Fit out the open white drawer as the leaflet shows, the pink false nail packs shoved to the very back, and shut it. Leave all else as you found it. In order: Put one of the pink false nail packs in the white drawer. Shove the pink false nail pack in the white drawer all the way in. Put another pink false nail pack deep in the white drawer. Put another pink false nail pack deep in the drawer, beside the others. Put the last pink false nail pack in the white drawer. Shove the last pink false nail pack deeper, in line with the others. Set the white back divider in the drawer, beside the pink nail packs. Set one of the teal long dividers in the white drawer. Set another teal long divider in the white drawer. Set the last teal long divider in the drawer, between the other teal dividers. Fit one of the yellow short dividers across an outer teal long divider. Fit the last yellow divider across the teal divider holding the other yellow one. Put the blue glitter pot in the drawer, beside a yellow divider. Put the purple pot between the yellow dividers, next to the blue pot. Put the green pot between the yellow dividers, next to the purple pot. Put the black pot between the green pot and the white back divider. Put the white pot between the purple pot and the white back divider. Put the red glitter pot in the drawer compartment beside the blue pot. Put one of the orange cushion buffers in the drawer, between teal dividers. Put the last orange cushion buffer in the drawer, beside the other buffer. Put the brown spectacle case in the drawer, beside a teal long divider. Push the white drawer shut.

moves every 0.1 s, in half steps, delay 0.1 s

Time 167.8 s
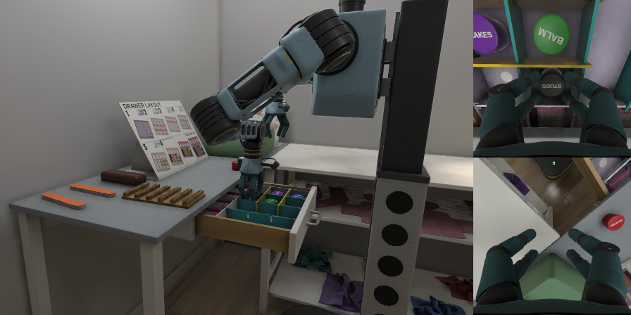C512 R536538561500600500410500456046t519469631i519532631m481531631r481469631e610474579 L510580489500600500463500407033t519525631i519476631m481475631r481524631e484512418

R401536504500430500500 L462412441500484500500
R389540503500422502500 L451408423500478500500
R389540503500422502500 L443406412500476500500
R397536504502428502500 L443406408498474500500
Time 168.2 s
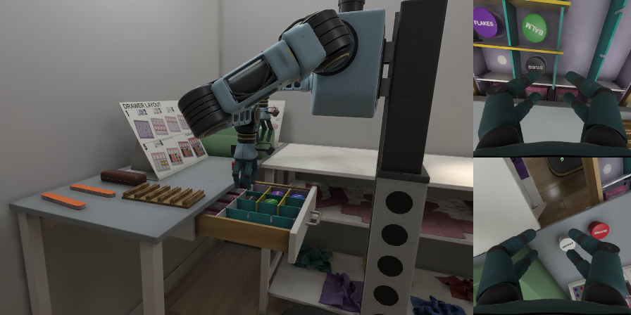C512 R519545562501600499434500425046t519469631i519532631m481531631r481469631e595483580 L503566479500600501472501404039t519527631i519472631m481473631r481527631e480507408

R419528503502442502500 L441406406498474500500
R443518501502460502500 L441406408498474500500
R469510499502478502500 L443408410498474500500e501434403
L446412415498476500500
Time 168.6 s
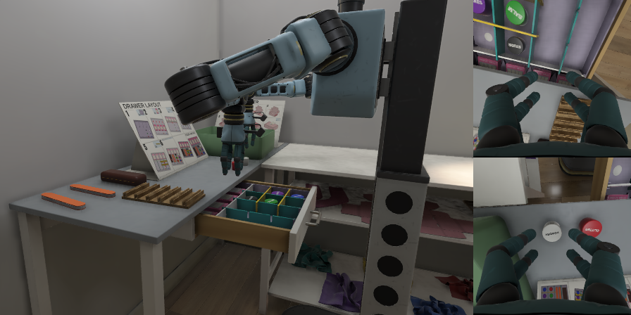C512 R506549563501600500461500408046t519469631i519532631m481531631r481469631e581488579 L493550464500600501487501401040t519528631i519472631m481472631r481528631e477498391

R498500500500496502500 L459430432498480500500
L470450450498486500500
L483472472
L492488487500496498500
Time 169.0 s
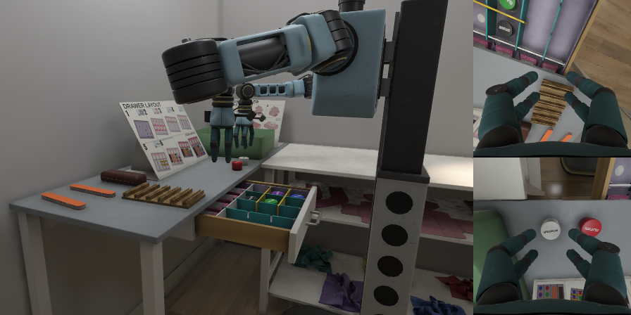C512 R505550563500600500463500407046t519469631i519532631m481531631r481469631e580489578 L486539453499600501498501400040t519528631i519472631m481472631r481528631e479489378

hold
hold
hold
hold
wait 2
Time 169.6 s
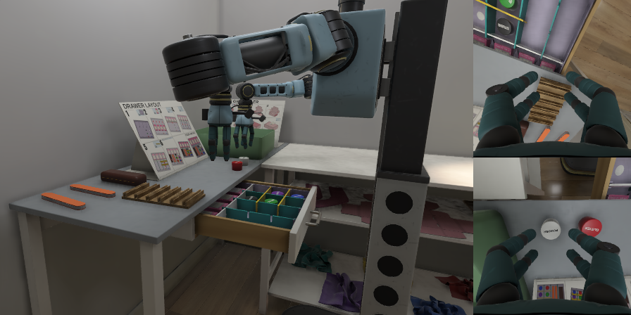C512 R505550563500600500463500407046t519469631i519532631m481531631r481469631e580489578 L485538453500600501499501400040t519528631i519472631m481472631r481528631e479488376

R502500500
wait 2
R502510500
R502524500
R502542502
R502554502t500504500i500495500m500495500r500504500
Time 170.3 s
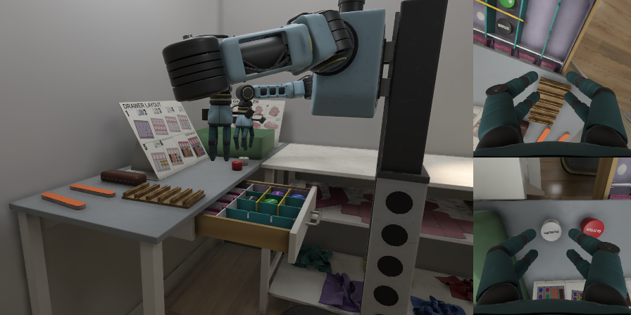C512 R505552563500600500463500407046t519469631i519532631m481531631r481469631e580489578 L485538453500600501499501400040t519528631i519472631m481472631r481528631e479488376

R504556501t500504499i500494499m500494499r500506499
R502550502t500504500i500496500m500496500r500504500
R502540500t500503499i500495499m500495499r500505499e495508497
R502532500t500500501i500499500m500499500r500501500
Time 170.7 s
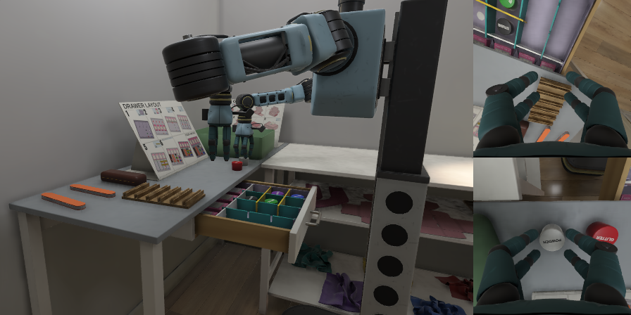C512 R505561563500600500463500407038t519473631i519527631m481527631r481473631e579492577 L485538453500600501499501400040t519528631i519472631m481472631r481528631e479488376

hold
Rt500499500i500501500m500501500r500499500
R502502498
Rt500506499i500496500m500496500r500504500
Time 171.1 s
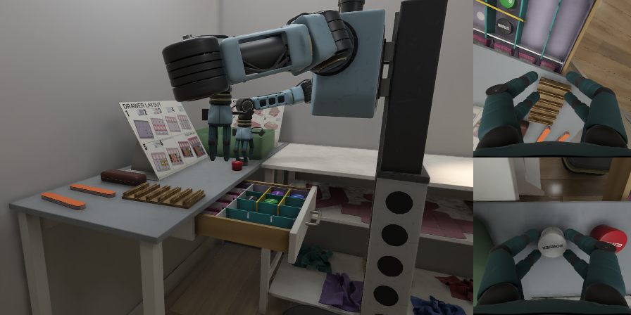C512 R505565563500600500463500407037t519473631i519526631m481526631r481474631e579493577 L485538453500600501499501400040t519528631i519472631m481472631r481528631e479488376

Rt500505500
hold
Rt500504500i500496500m500496500r500504500
R502498500t500502499i500497499r500503499
Rt500505499i500492498m500492498r500508498
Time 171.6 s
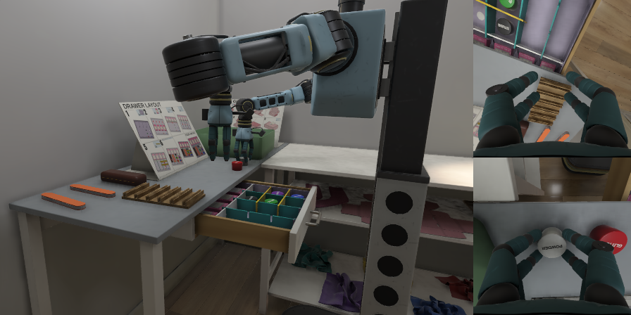C512 R505565563500600500463500407028t519478631i519522631m481522631r481477631e579493577 L485538453500600501499501400040t519528631i519472631m481472631r481528631e479488376

R502496500i500492498m500491498r500509498
R500482500t500505499i500492498m500491497r500509498
R500464498i500492498
R502438498
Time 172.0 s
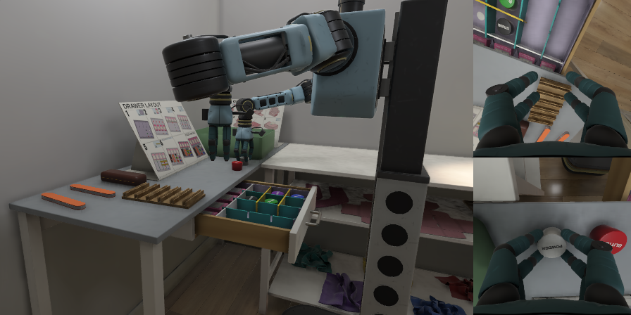C512 R505564563500600500463500407024t519480631i519520630m481521631r481479631e579493577 L485538453500600501499501400040t519528631i519472631m481472631r481528631e479488376

R505420491t500505499m500491498
R511432466t500506498i500492497m500491497r500510497 L504498499
R516460437i500490497m500489497r500512496
R525498403500500500500t500507498i500489497m500488496r500513496
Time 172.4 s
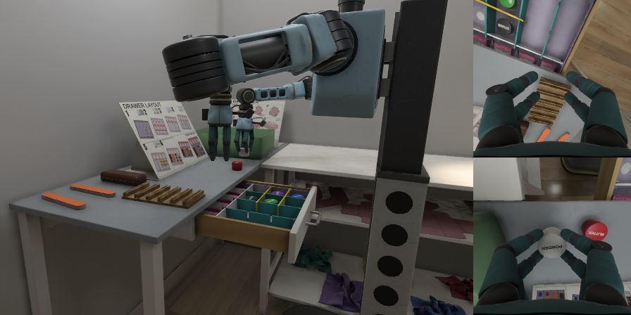C512 R506555563500600500463500407024t519480631i519520630m481520631r481479631e580489578 L485538453500600501499501400040t519528631i519472631m481472631r481528631e479488376

R530524382
R534538369
R533542365r500512496
R535542363e460538476
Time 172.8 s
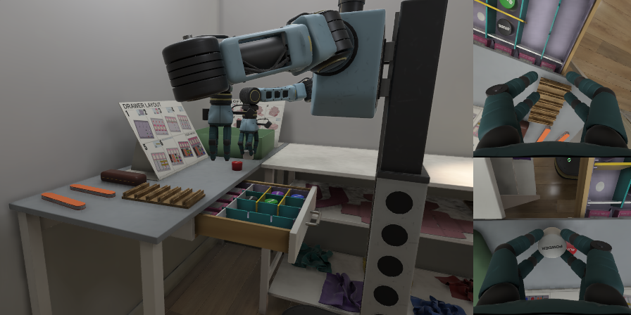C512 R510555544500600501463501407023t519481630i519520631m481520631r481480631e579493577 L485538453500600501499501400040t519528631i519472631m481472631r481528631e479488376

R535542363
R535544365
R533544375
R524548409
